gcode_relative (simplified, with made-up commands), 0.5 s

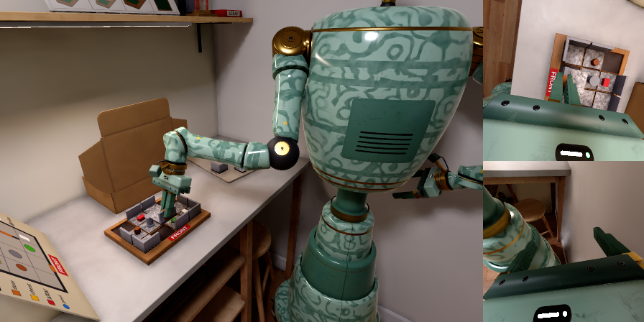R 112 -198 878, 55 65 -53, 83 -48 27, 110. L -238 568 922, -35 17 -92, 44 90 -1, 6. Base. Camera -834 234 1411, 88 16 -45, 17 -98 -1

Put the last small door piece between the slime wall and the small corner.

T2 G91 G1 X-7.0 Y1.2 Z-1.0 A0.2 B0.3 C0.8 S0.0
